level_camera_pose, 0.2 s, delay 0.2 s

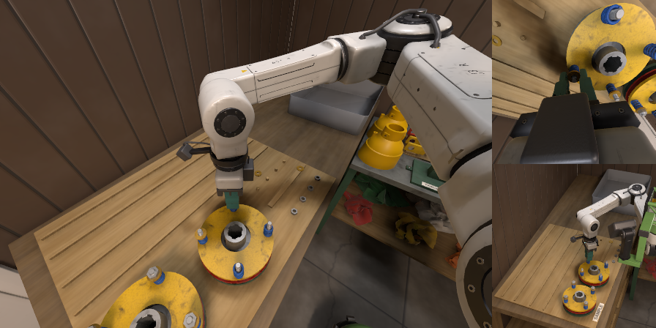R -31 358 253, 0 100 0, 2 0 -100, 23. Base. Camera 1300, 0 70 72, 100 0 0
R492590313500600500502500400023 B500500500

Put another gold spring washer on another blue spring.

R492590313500600500502500400038
